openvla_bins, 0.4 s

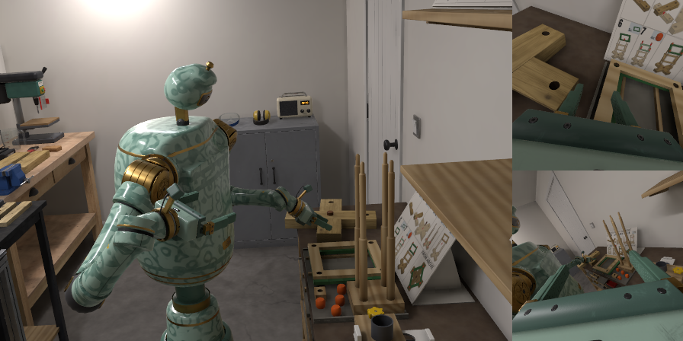R -100 82 1188, 65 -20 73, 74 37 -56, 110. L 264 202 1986, 85 47 26, 12 29 -95, 52. Base. Camera 911, -7 -95 -30

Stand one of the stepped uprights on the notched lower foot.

128 128 128 128 128 128 255 126 152 55 132 178 143 121 128 128 128
